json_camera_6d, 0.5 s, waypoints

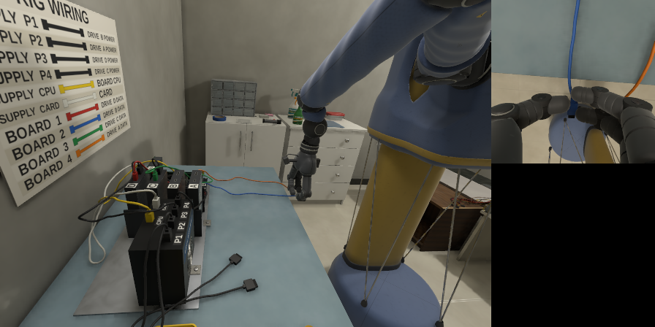R 190 120 814, -13 91 39, -12 -41 91, 3, tips 0 -16 159, 15 6 161, -15 14 161. Base. Camera 1231, 7 -91 -41
{"arm": {"position": [0.190, 0.120, 0.814], "rotation": [-0.985, -0.070, -0.160, -0.118, -0.407, 0.906], "gripper": 0.003, "thumb": [0.000, -0.016, 0.159], "index": [0.015, 0.006, 0.161], "middle": [-0.015, 0.014, 0.161]}, "base": [0.000, 0.000, 0.000]}

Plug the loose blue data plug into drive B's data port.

{"arm": {"position": [0.189, 0.120, 0.814], "rotation": [-0.985, -0.070, -0.159, -0.118, -0.407, 0.906], "gripper": 0.020, "thumb": [0.000, -0.024, 0.160], "index": [0.015, 0.022, 0.160], "middle": [-0.015, 0.022, 0.160]}, "base": [0.000, 0.000, 0.000]}
